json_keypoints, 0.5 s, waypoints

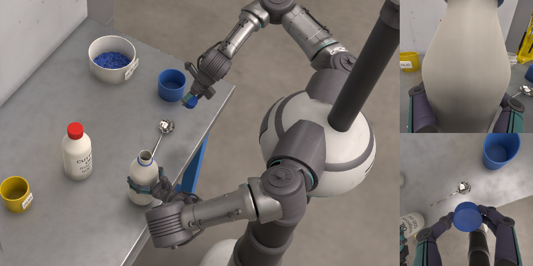R 345 -94 159, 28 2 -96, -29 -95 -11, 28, tips 0 -19 95, 8 19 96, -8 21 96. L 359 138 102, 97 -25 -7, -25 -97 0, 55, tips 0 32 95, 8 -34 96, -8 -34 97. Camera 32 814 1335, 17 -57 -81, -89 -44 13
{"right": {"points": [311.1, -96.7, 274.6, 351.7, -71.1, 162.0, 337.7, -117.1, 156.8], "thumb": [0.0, -19.5, 94.8], "index": [7.6, 19.2, 96.1], "middle": [-7.6, 21.1, 96.2]}, "left": {"points": [242.6, 167.8, 110.1, 349.2, 101.6, 101.5, 367.9, 174.5, 101.8], "thumb": [0.0, 32.4, 95.1], "index": [7.6, -33.9, 96.4], "middle": [-7.6, -34.2, 96.6]}}

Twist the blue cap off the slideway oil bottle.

{"right": {"points": [362.6, -176.6, 228.8, 409.2, -161.2, 118.0, 404.7, -194.6, 116.6], "thumb": [0.0, 15.6, 70.8], "index": [7.6, -10.2, 81.2], "middle": [-7.6, -11.0, 80.2]}, "left": {"points": [245.5, 173.2, 101.1, 354.0, 114.4, 92.4, 369.0, 172.8, 92.6], "thumb": [0.0, -7.6, 82.1], "index": [7.6, 2.1, 87.4], "middle": [-7.6, 0.8, 87.6]}}
